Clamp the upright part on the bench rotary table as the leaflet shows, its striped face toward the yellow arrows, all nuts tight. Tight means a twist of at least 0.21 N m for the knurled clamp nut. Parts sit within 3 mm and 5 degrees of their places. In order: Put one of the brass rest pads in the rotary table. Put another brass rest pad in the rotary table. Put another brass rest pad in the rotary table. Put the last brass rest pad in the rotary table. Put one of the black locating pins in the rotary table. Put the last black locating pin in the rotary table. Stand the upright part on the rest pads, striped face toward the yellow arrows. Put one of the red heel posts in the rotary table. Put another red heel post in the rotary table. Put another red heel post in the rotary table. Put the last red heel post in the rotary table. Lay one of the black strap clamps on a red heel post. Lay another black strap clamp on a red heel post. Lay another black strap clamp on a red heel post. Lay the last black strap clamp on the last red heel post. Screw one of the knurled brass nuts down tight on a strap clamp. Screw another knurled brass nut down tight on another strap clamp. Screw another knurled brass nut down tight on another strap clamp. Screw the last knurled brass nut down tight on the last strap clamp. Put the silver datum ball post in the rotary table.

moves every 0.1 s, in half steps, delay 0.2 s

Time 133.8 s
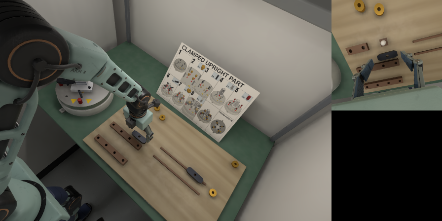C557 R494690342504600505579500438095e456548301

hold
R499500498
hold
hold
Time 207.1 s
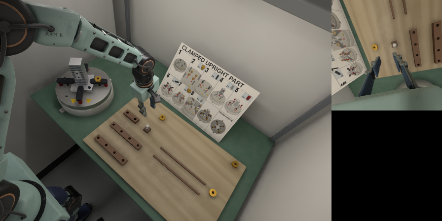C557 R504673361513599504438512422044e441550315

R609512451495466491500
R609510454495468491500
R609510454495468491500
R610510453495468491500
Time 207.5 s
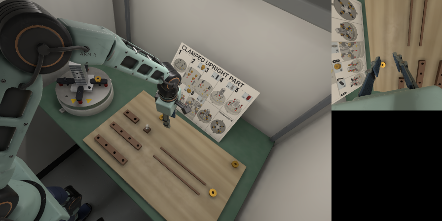C557 R529675351518598505461512409044e455554312

R609510451495468491500
R607508453495466491500
R607508453495466491500
R609510451494468489500
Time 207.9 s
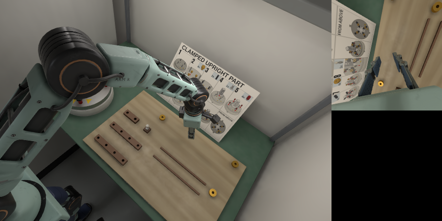C557 R553678340523597506485510402044e470561306

R607510453494468489500
R606510451494468489500
R607512448494470489500
R596514451495478491500
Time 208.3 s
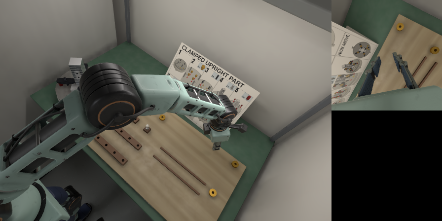C557 R577680330527596508511505401044e485572297

R583518454498488494500
R563524461
R545528473
R521528489
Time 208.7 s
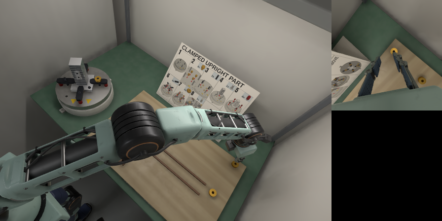C557 R598683319531595509527500404044e497588289

R506526498499500498500
R500514500
R500506500
hold
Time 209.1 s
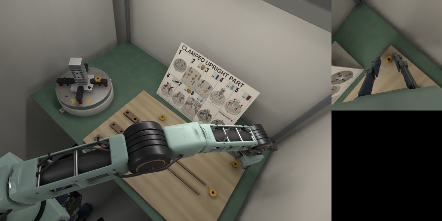C557 R604689315531595509527500404044e500599287

hold
hold
R498512497
R496526495
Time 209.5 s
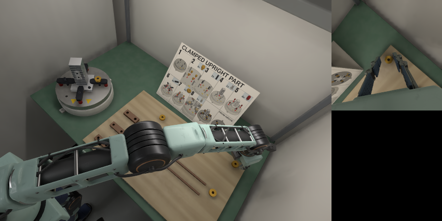C557 R604689315531595509527500404044e500599287

R498530494
R499524498
R500516500
R500510500
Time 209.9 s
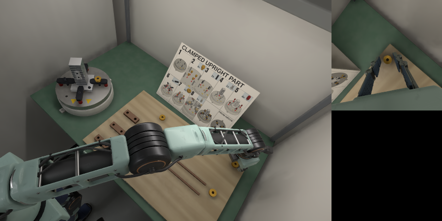C557 R603694314531595509527500404044e501600287

hold
R500502500
hold
hold
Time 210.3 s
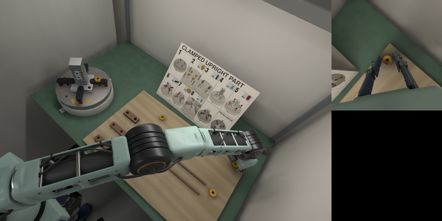C557 R603696314531595509527500404044e501601287

hold
R500500500500500500460
R500500500500500500460
R500500500500500500460
R500500500500500500468
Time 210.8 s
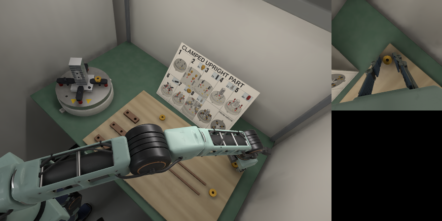C557 R603696314531595509527500404038e501602287

hold
hold
R500490500
R500474500
R488458504500496500500
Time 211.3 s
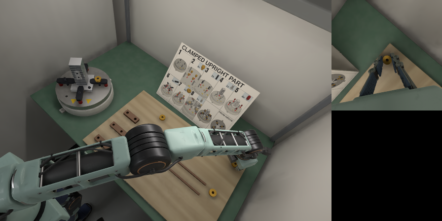C557 R603696314531595509527500404028e501602287

R464454512498490501500
R434454523495482504500
R406458535495474506500
R389464540495468506500
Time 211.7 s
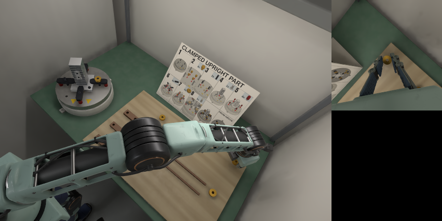C557 R600689315531595510531500405028e499592287

R383468542495466506500
R385472544496466508500
R386476542495466509500
R383476542496466508500
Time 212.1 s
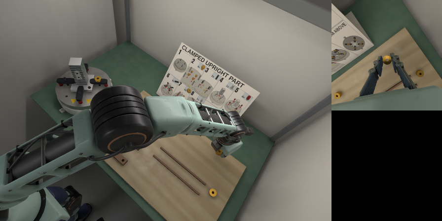C557 R577681323526596513551497414028e488570288

R382476543496466505500
R383478542496466505500
R385478544498466507500
R383478545499466506500
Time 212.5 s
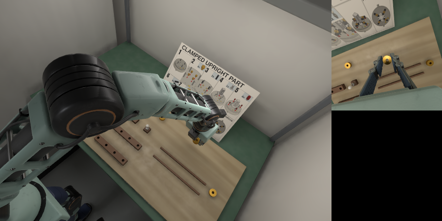C557 R551675333519597515572497430028e476556288

R383480545499464506500
R385480544499464506500
R383480545501466504500
R385480544501466504500
